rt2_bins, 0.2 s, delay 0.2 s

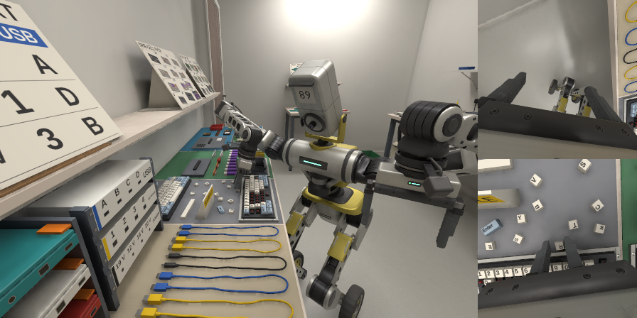R 329 -205 838, 24 -21 -95, -66 -75 0, 26. L 400 340 954, 0 0 -100, 19 -98 0, 110. Base. Camera 865 384 1239, -64 -68 -35, -72 69 -4

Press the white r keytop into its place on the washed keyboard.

0 128 128 122 128 128 127 195 128 128 128 128 128 128 0 128 128 128
